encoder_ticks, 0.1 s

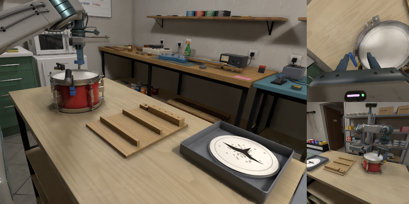R joints -25 67 63 48 -55 88 -87, 537 489 193, 0 -1 -100, -45 -90 0, 56. Torso joints 571. Base. Camera 197 -491 381, 60 70 -37, 77 -63 6
1762,2805,2767,2589,1420,3051,1057,56,571,0,0,2048

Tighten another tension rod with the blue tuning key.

1740,2815,2762,2558,1418,3059,1039,56,571,0,0,2048
